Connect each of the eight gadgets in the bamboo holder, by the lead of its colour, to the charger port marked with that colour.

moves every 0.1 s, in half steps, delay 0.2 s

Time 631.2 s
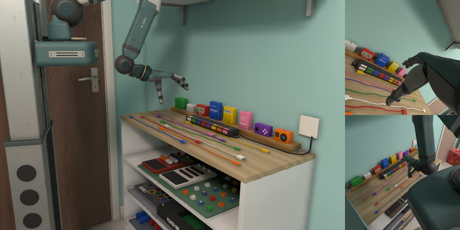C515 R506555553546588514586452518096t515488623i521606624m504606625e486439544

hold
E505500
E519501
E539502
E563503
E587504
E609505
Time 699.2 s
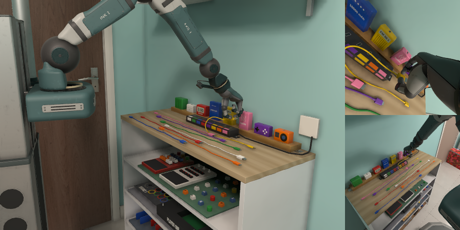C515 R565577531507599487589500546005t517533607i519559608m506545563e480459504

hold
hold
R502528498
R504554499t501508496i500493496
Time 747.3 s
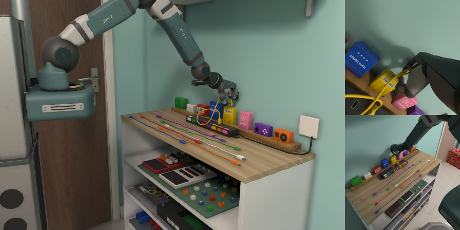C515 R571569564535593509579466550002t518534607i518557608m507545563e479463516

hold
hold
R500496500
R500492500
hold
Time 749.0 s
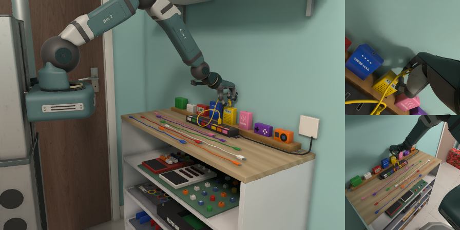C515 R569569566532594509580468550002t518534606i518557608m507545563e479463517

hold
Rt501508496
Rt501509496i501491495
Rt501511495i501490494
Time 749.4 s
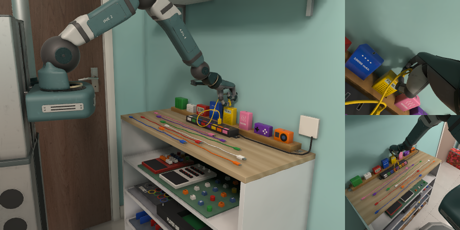C515 R569569566532594509580468550002t518535606i519557608m507545563e479463517

R502500500t501512494i501489493
R502496500t501508496i501492496
Rt501507497i501493497
R500494500t501506497i501494497
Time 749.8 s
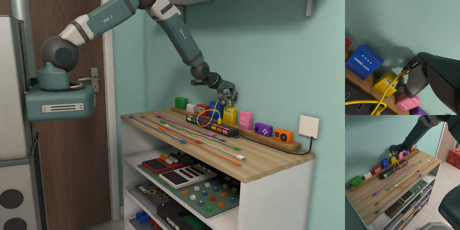C515 R569569566532594509580468551002t517535606i518557608m507545563e479463517

hold
hold
hold
hold
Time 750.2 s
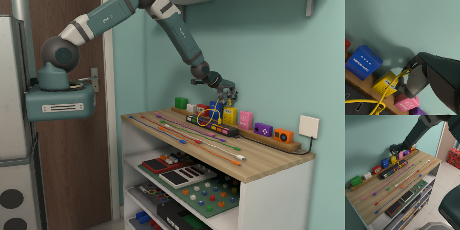C515 R569568566532594509580468551002t517534607i518557609m507545563e478463517

hold
R502502498500500498500
R504502499503500494500
R504504499
R502504498
Rt501507497i501493496
R500504500t501506497i501494496
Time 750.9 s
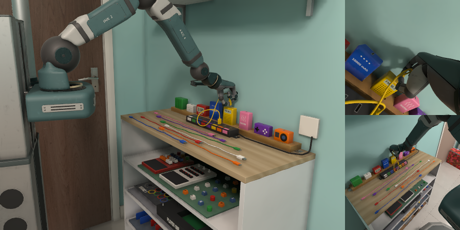C515 R570569566535593510579465550002t517534606i518557609m507545563e479464517

hold
Ri501494497
hold
hold
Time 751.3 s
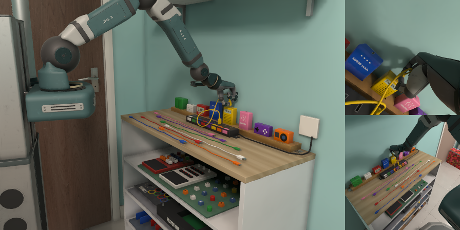C515 R570569566535593510579465550002t517534606i518557608m507545563e479464517

R502502500
hold
Rt501507497
Rt501508497i502492496
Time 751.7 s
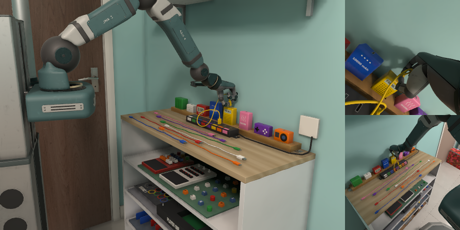C515 R570570566535593510579465550002t517534606i518557608m507545563e479464517

Rt501509496i502491495
Rt501510495i502490494
Rt502512494i502489493
Rt502513494i502488493
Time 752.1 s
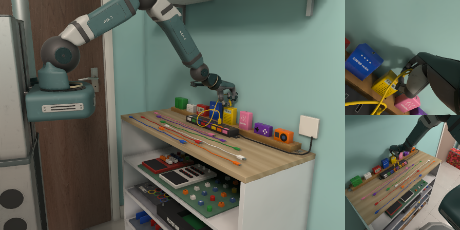C515 R570570566535593511579465550002t517534607i519557608m507545563e479464517

R502502498
hold
hold
R500502500497500504500
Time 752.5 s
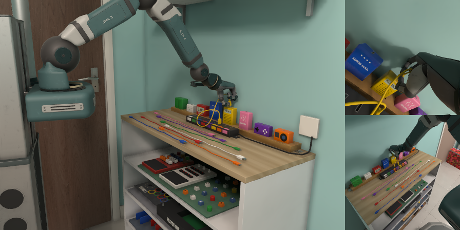C515 R570569566535593511579465550001t518535607i522557609m507545563e479464517

R498502498498502508500
R498502498498502510500
R498500498496502509500
R498500498496502509500
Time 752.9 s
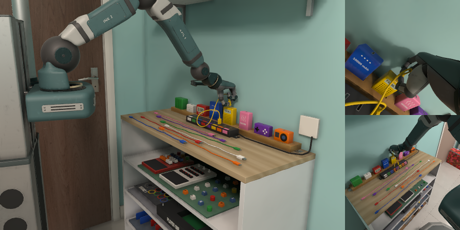C515 R569569566531595510581468549001t518535607i522557609m507545563e479463517

R498500498496500509500t501511494i499490494
R498500498496500509500t501507496i498493496
R498500498494500509500t501506497i498494497
R499502496494500509500t501506497
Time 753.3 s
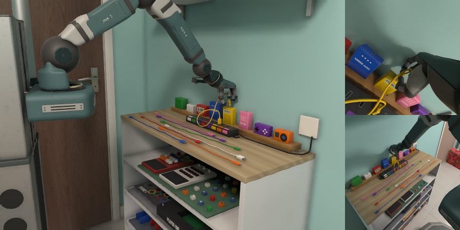C515 R569569565525597507583475550001t518535607i521557609m507545563e478463516

R498502498496500507500
R496502497497500506500
R496502497497500504500t500508497i501493496
Rt500509496i501492495
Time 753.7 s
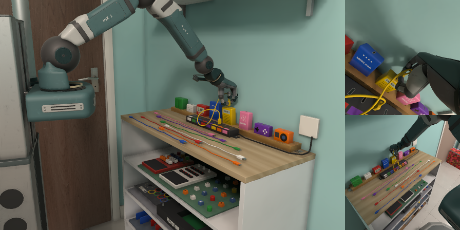C515 R568569565520598504584481550002t518534607i519557609m507545563e478462516

Rt501510495i502491494
Rt501511494i502490494
Rt501512494i502489494
Rt501513494i502488493
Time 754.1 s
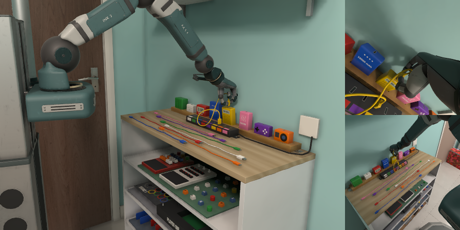C515 R568569565519598503584482551002t518535606i519557608m507545563e478462516

hold
Rt502515492i503486491
Rt503523485i505479484m500500501
Rt504527481i506475480
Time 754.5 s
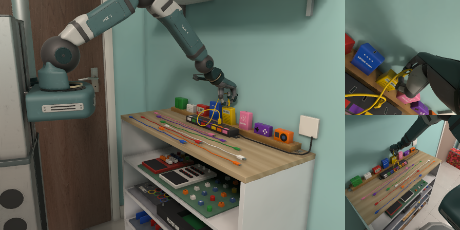C515 R568569565519598503584482551002t517535606i519557608m507545563e478462516

R500504498
R498506498
Rm500500499
R500508498
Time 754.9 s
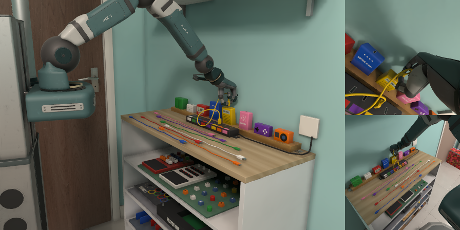C515 R568569564519598503584482551001t518535607i518558608m507545563e478462516

hold
R500508500500500502500
hold
hold
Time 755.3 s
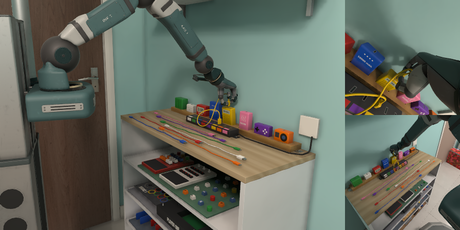C515 R568570564519598503584482550001t518535607i518558608m507545563e478462516

R498508498498498500500
R498508498496496499500
R498508500496496499500
R498508500496496499500
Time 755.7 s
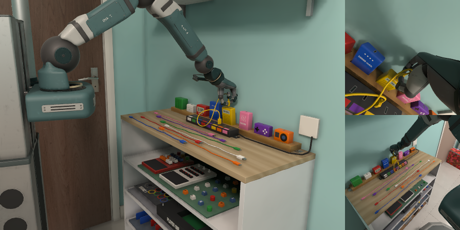C515 R568570564519598502584482552001t518535607i518558608m507545563e478462516

R498508500494494497500
R498508500494494497500
hold
hold
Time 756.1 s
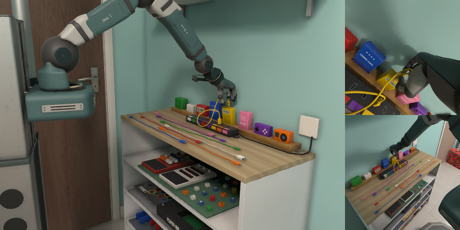C515 R567570564521598500581482555001t518535607i518558608m507545563e478462516

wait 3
R498510498
R498512498
R498514498
R498516498
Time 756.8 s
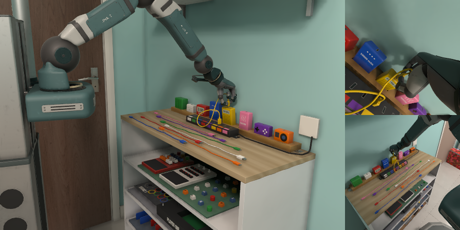C515 R567570564521598500581482556001t518535607i518558608m507545563e478462516

R498518498
R498520498
R498522498
R498524498
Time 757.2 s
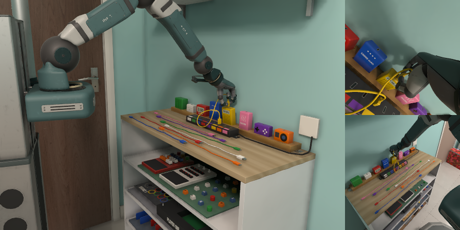C515 R567570564522598500581482555001t518535606i518558608m507545563e478463516

R498520498
R499522496
hold
hold
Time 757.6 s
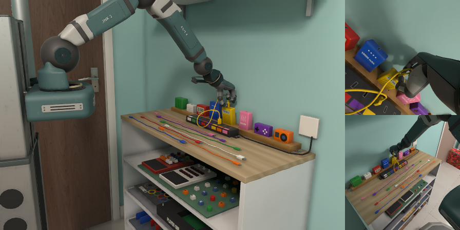C515 R567571564522598500581482555001t518535606i518558608m507545562e479463517

hold
R498522498
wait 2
R500510498
R500500498
R502498498
hold
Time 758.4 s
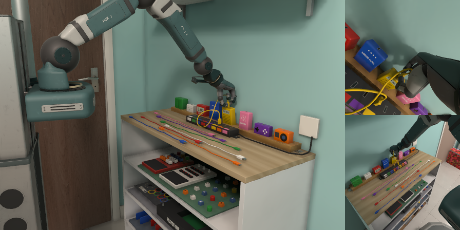C515 R567571564521598500581483556001t518535607i518558608m507545563e478463516

hold
R500500500
Rt504527480
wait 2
R496500497t503521486i505480486m500499503
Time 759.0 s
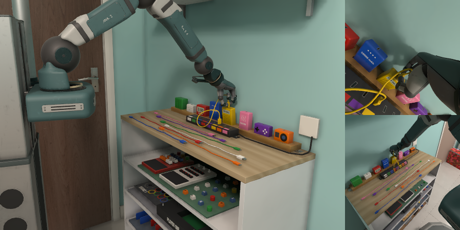C515 R567571564521598500581483556001t518535607i518558609m507545562e478463516

R494500497t501508495i502493495m500498507
Rt500498500i500503499m500500508
Rt500497500i500504499m500501507
Rt499496500i499504499m500500506
hold
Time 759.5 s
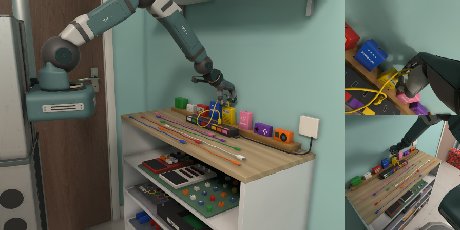C515 R567571564521598500581483556002t518535606i519559608m507544569e478462516

Rt499499500
Ri500499500
R500498500t500501500
R500492500
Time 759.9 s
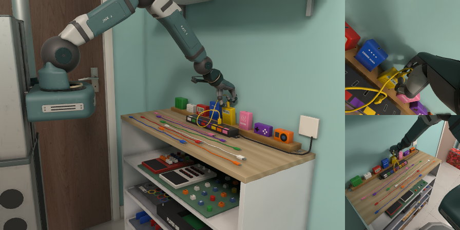C515 R567571564521598500581483556006t517532606i518563607m507543574e478462516

R500484498
R501480496
R501478494
R505482487498500500500
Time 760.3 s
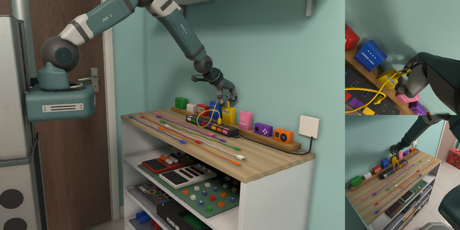C515 R567569564521598500581483556005t517533606i518562608m507543574e477461515

R509486477498502500500
R506486471498502500500
R498482467496502499500
R487478465
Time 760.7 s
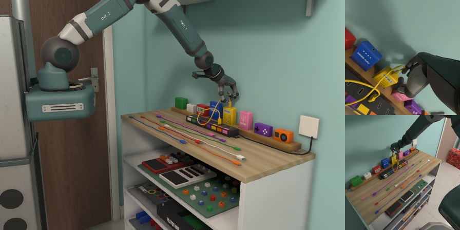C515 R568565560521598498582483555005t517533606i518562608m507543574e476458513

R480476468
R484486478498500500500
hold
R500500500500500500500
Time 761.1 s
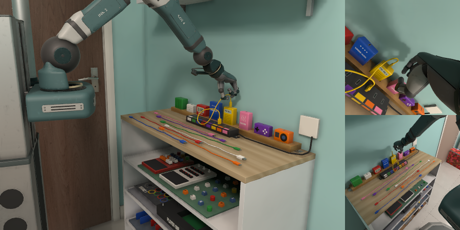C515 R565560553522597496582483554005t517533606i518562608m507543574e472453510

hold
hold
hold
hold
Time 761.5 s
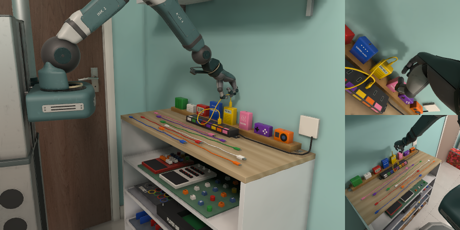C515 R565560553522597496582483555005t517533606i518562608m507543574e472453510

R459498482t500496500i500503500
R415496465
R396494459498498500500
R399498466494494501500
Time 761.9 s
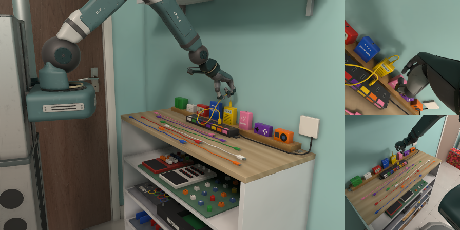C515 R556560549522597496582483555008t517530606i518564608m507543574e468448508

R412500479485484505500
R426500492478476506500
R443498501476474508500
R456498508476472508500
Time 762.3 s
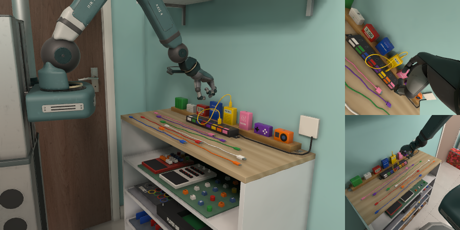C515 R537559544522597489576490564010t517529606i518565608m507543574e458440505

R465500513476470508500
R471500515476470508500
R475500515476470506500
R477500516478470506500
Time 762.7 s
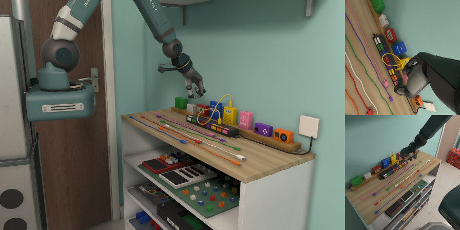C515 R529559546521595477561506579010t517529606i518565608m507543574e454439505

R478500518480470506500
R478498518480470506500
R480500519480468506500
R482500519480468506500
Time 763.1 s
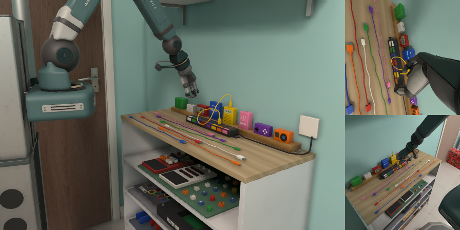C515 R524559548523591467541522589010t517529606i518565608m507543574e453439507

R482502519480468506500
R484500521482468507500
R484500519482468507500
R484500519482468507500
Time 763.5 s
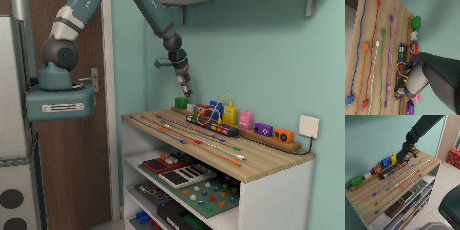C515 R521559552529587460517536592010t517529606i518565608m507543574e453440510

R482502519484468507500
R482502519484468507500
R484502519484466507500
R484502519484466507500
